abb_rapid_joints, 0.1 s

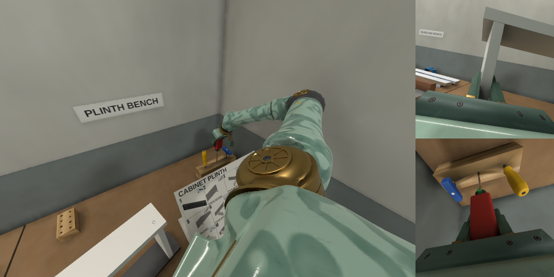R joints 62 104 -90 92 91 -37 38, 325 -693 230, 44 -26 -86, 51 86 1, 42. L joints 24 29 -92 81 -68 -100 -16, 388 112 145, 90 -22 38, -23 -97 0, 18. Torso joints 463. Base. Head -63 34. Camera 71 -79 699, 38 -74 -56, -89 -46 0
T_ROB_R: MoveAbsJ [62.1,104.1,-89.7,92.1,90.8,-37.0,37.9], vmax, fine, tool0;
T_ROB_R: g_MoveTo 41.8;
T_ROB_L: MoveAbsJ [23.7,28.9,-92.2,81.1,-67.8,-100.5,-15.8], vmax, fine, tool0;
T_ROB_L: g_MoveTo 17.6;
Set_torso [462.7];
Set_base [0.0,0.0,0.0];
Set_head [-62.9,34.2];

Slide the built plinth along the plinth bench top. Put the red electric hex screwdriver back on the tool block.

T_ROB_R: MoveAbsJ [62.0,103.8,-90.0,91.8,90.6,-36.5,37.8], vmax, fine, tool0;
T_ROB_R: g_MoveTo 31.7;
T_ROB_L: MoveAbsJ [23.7,29.0,-92.2,81.3,-67.5,-100.2,-16.2], vmax, fine, tool0;
T_ROB_L: g_MoveTo 0.0;
Set_head [-62.8,34.3];
